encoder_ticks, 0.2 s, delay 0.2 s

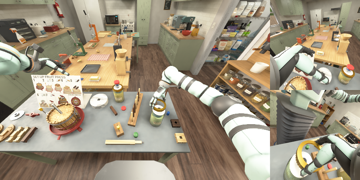R joints 63 40 -54 69 153 -121 -34, 445 -149 235, -24 -9 -97, -50 87 4, 81, tips 13 -14 102, 18 87 104, 4 86 106. L joints 37 97 -20 118 89 -67 117, 490 354 459, 41 -49 -77, -77 -64 0, 81, tips 13 10 103, 18 -89 104, 3 -89 105. Torso joints 362. Base. Head 0 42. Camera 91 0 698, 72 0 -69, 0 -100 0
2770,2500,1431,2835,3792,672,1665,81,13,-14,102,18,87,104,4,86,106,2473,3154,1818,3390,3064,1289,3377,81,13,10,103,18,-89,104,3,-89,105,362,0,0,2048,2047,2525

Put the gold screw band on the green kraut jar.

2742,2501,1438,2821,3764,677,1628,73,11,-5,104,16,80,106,4,77,106,2473,3154,1818,3390,3064,1288,3377,81,13,10,103,18,-89,104,3,-89,105,362,0,0,2048,2046,2525
